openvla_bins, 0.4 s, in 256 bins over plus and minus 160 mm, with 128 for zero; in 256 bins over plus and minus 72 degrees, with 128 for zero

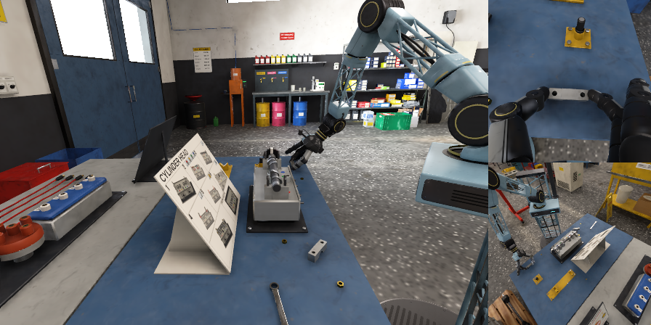R 258 1 1296, -64 71 29, 3 -36 93, 68, tips 0 -49 176, 30 112 168, 0 43 178, -30 115 166. Base. Camera 465, -3 -94 -33

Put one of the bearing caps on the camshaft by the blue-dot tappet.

125 107 116 128 124 126 89 128 128 128 128 126 130 128 128 128 128 126 129 128 128 128
